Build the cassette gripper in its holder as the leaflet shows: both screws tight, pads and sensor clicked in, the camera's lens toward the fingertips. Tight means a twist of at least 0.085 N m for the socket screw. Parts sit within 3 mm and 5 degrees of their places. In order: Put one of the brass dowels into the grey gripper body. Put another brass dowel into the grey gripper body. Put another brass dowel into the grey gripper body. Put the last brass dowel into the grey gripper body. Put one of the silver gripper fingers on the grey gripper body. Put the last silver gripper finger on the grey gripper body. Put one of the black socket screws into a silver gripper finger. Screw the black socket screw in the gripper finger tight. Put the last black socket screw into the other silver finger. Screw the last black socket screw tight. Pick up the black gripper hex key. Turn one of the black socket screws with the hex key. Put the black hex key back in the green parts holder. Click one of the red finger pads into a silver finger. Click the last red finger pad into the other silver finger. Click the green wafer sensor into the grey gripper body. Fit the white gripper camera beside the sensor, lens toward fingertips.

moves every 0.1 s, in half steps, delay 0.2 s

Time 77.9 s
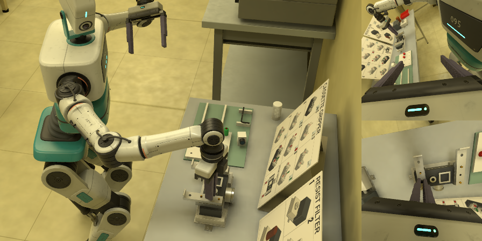C540 R517791501500600500548500588008e445743505 L463748647505563423407532520128e451765744

hold
hold
R500502500500548500500
R501502502500598500500e500496500
R501502502500614500500
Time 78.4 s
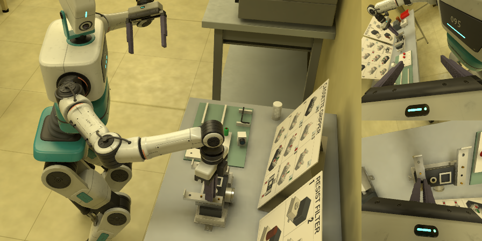C540 R517792501500600500561500579008e445743505 L463748647505563423407532520128e451765744

R501500502500614500500
R501500502500616500500
R501500502500616500500
R501500502500614500500
R501500502499614498500
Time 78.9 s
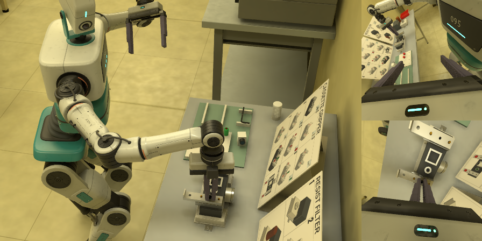C540 R517792501499600500598501481008e445743505 L463748647505563423407532520128e451765744

R503500501499616498500
R503500501502616499500e503496501
R503500501502616499500
R503500501499616498500
R503500501499616498500
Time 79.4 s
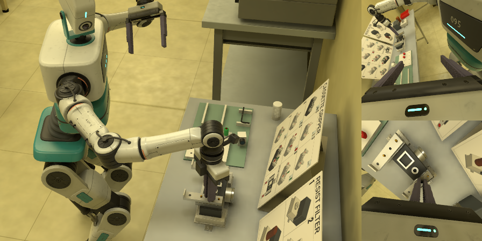C540 R517792501499600500526501404008e445743505 L463748647505563423407532520128e451765744

R503500501500616500500
R504500500500614500500
R504500500499614498500
R502500499499616498500
R502500499500616500500e497492499
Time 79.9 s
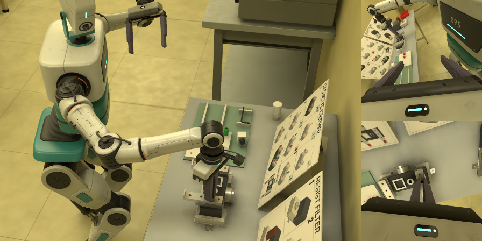C540 R517792502500600500425500433008e445744505 L463748647505563423407532520128e451765744

R502500499500616500500
R502500499500616500500
R502500499500616500500
R502500499500616500500
R502498499500614500500
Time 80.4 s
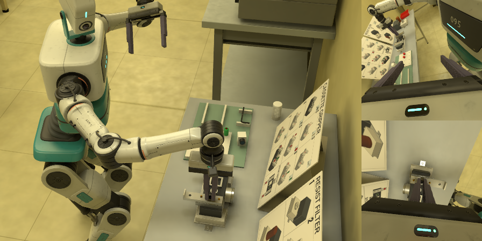C540 R517792502500600500407500538008e445743505 L463748647505563423407532520128e451765744

R500498500498608501500
R500498500500578500500
R500498500500544500500
R500498500500518500500
hold
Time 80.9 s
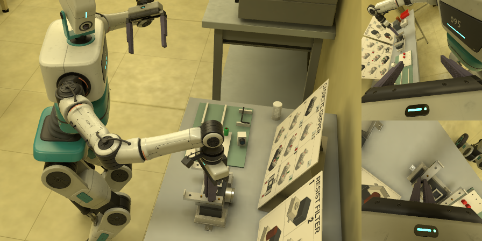C540 R518792502500600500465500594008e445744505 L463748647505563423407532520128e451765744

R500498500500500500500
hold
R500498500500500500514
R500498500500500500506
hold
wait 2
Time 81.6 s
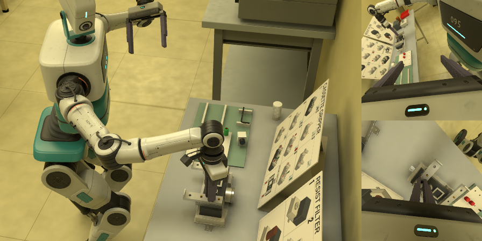C540 R518792502500600500467500594009e445744505 L463748647505563423407532520128e451765744

hold
R500502500500492500500
R500500500500452500500
R497500499500410500500
R500500500500392500500
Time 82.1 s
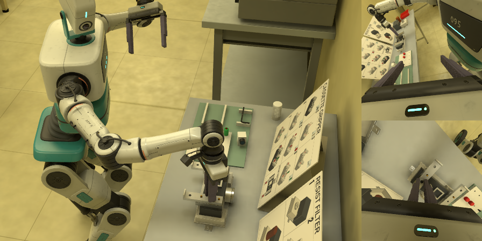C540 R518792502500600500460500591014e445744505 L463748647505563423407532520128e451765744

R500500500500388500500
R500500500500388500500
R500500500500388500500
R500500500500388500500
R500500500499388498500
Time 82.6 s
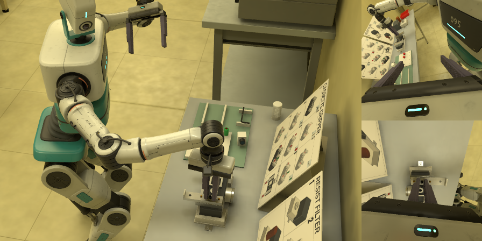C540 R517792501500600500401500512014e445744505 L463748647505563423407532520128e451765744

R500500500499388498500e496490497
R500498500500388500500
R500498500500390500500
R500500500500390500500
R500500500500388500500
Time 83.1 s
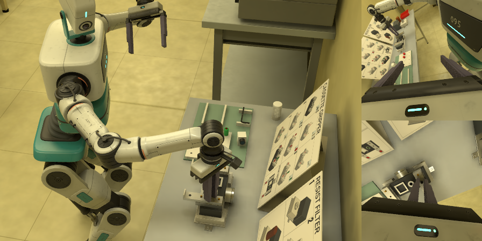C540 R517792502500600500443500418014e445743505 L463748647505563423407532520128e451765744

R500500500500388500500
R500500500500388500500
R500500500500388500500
R500500500500388500500
R500498500500388500500
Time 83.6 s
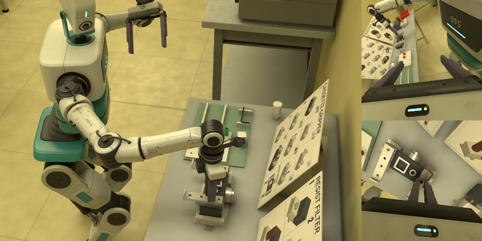C540 R517792501500600500545500411014e445743505 L463748647505563423407532520128e451765744

R500498500500388500500
R500500500500388500500
R500500500500388500500
R500500500500388500500
R500500500500390500500
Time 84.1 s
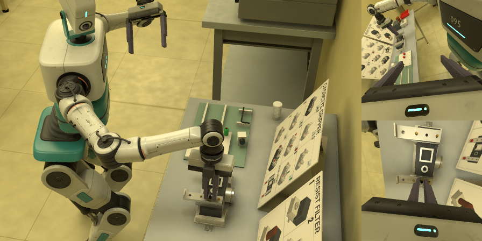C540 R517792501500600500600500497014e445743505 L463748647505563423407532520128e451765744

R500500500500396500500
R500500500500424500500e500490500
R500500500501458502486
R500498500498482501500
hold
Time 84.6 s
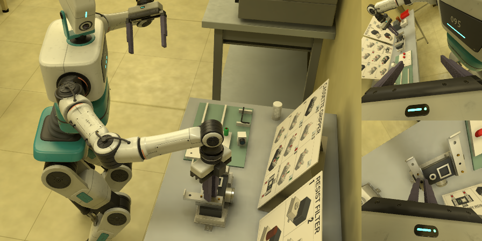C540 R517791501500600500566500575014e444742505 L463748647505563423407532520128e451765744

R500500500500500500500
R500500500500508500500
R500500500500548500500
R500500500500590500500
R500500500500608500500
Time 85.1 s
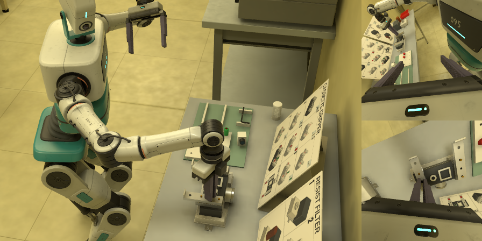C540 R517791501500600500568500573008e445742505 L463748647505563423407532520128e451765744

R501500502500612500500
R501500502500612500500
R501500502502612499500
R501500502500612500500
R500500500500612500500
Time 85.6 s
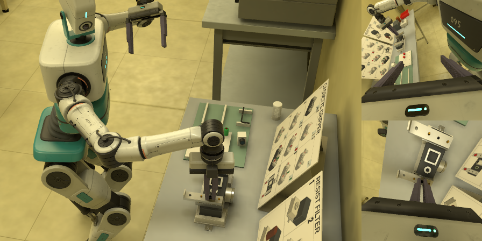C540 R517791501500600500598500479008e445743505 L463748647505563423407532520128e451765744

R501500502499612498500
R503500501499612498500
R503500501502610499500
R503500501502610499500e497494499
R502500499499612498500
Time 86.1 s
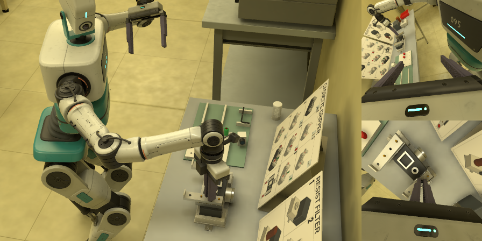C540 R517791501499600500527500404008e445743505 L463748647505563423407532520128e451765744

R502500499499612498500
R502500499500612500500
R502500499500612500500
R502500499500612500500
R502500499500612500500
